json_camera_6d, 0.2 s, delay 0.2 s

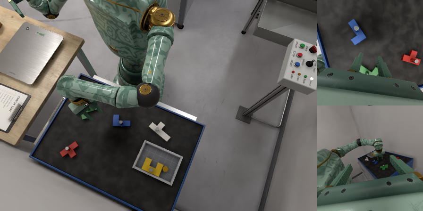R -486 -392 845, 60 78 -18, -80 58 -15, 110. L -280 40 953, 22 53 82, -74 64 -22, 40. Base. Camera 1963, 0 -32 -95
{"right": {"position": [-0.486, -0.392, 0.845], "rotation": [0.008, -0.236, -0.972, -0.798, 0.584, -0.149], "gripper": 0.110}, "left": {"position": [-0.280, 0.040, 0.953], "rotation": [0.637, 0.553, -0.537, -0.738, 0.640, -0.217], "gripper": 0.040}, "base": [0.000, 0.000, 0.000]}

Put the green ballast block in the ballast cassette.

{"right": {"position": [-0.486, -0.392, 0.845], "rotation": [0.009, -0.237, -0.972, -0.798, 0.584, -0.149], "gripper": 0.110}, "left": {"position": [-0.329, 0.001, 0.984], "rotation": [0.594, 0.600, -0.535, -0.780, 0.594, -0.200], "gripper": 0.040}, "base": [0.000, 0.000, 0.000]}
